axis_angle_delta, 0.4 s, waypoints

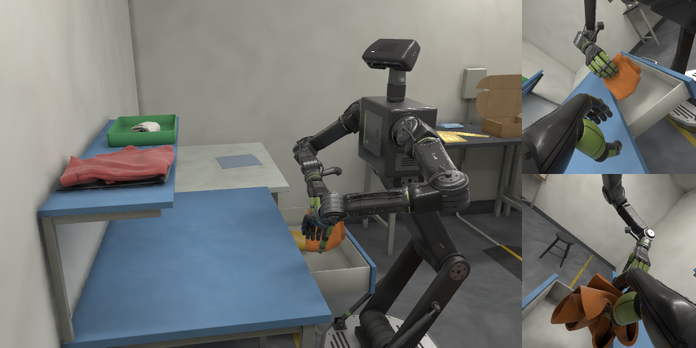R 295 105 920, 0 39 -92, 1 92 39, 9, tips 16 37 123, 21 61 126, 4 61 125, -13 56 122, -27 57 109. L 372 298 926, 11 -17 -98, 5 98 -17, 47, tips 15 -16 124, 21 -78 125, 4 -78 125, -13 -78 122, -27 -80 109. Base. Camera 725 1529 1574, -13 -94 -31, -99 15 -1

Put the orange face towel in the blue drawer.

right position: -1.0 1.0 -5.2; rotation: 1.00 -0.09 0.04 2.2; gripper: 0.0; thumb: 0.1 1.7 -0.6; index: -0.1 -1.1 -0.4; middle: 0.0 -0.5 -0.2; ring: 0.0 -0.1 -0.1; little: 0.0 -0.1 0.0
left position: 0.0 0.0 0.0; gripper: 4.6; thumb: 0.0 0.0 0.0; index: 0.0 0.0 0.0; middle: 0.0 0.0 0.0; ring: 0.0 0.0 0.0; little: 0.0 0.0 0.0
base: 0.0 0.0 0.0
